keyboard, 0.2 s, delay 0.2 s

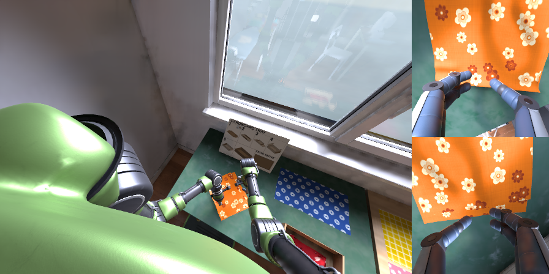R 245 959 253, -8 100 5, -36 -7 93, 32, tips 0 -25 145, 12 24 146, -12 24 147. L 70 958 186, 2 100 9, 36 7 -93, 32, tips 0 25 146, 12 -24 147, -12 -24 146. Base. Camera 1010, 0 83 56, 100 0 0

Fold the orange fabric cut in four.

R> f9 w1 L> f9
